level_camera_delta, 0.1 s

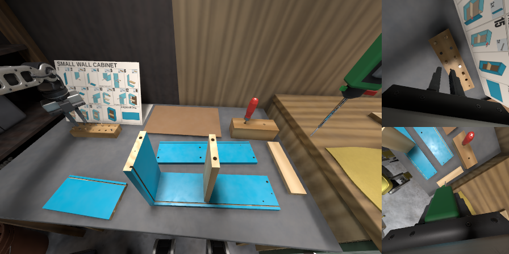R 332 78 237, 0 100 0, 42 0 91, 42. L -480 367 411, 0 100 0, 69 0 73, 20. Base. Head 0 44. Camera 461, 0 70 72, 100 0 0

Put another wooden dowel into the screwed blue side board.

R500499499500500500490 L494512509501494500500 B500500500
